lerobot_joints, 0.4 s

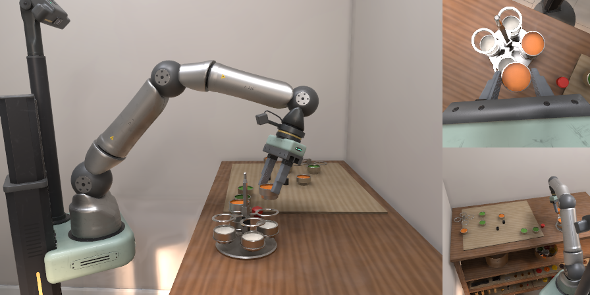R joints 33 36 -11 71 -9 94 -38, 414 -380 138, -42 3 -91, 7 100 0, 52. Torso joints 388. Base. Camera -73 -1094 406, 44 88 -19, 89 -45 -3
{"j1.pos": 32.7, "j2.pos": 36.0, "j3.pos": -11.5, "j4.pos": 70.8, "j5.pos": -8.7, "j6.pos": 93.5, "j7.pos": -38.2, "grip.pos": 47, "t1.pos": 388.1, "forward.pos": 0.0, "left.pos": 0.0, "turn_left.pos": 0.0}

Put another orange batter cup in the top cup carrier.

{"j1.pos": 35.3, "j2.pos": 36.1, "j3.pos": -12.9, "j4.pos": 69.7, "j5.pos": -8.3, "j6.pos": 94.5, "j7.pos": -38.2, "grip.pos": 39, "t1.pos": 388.1, "forward.pos": 0.0, "left.pos": -0.1, "turn_left.pos": 0.0}
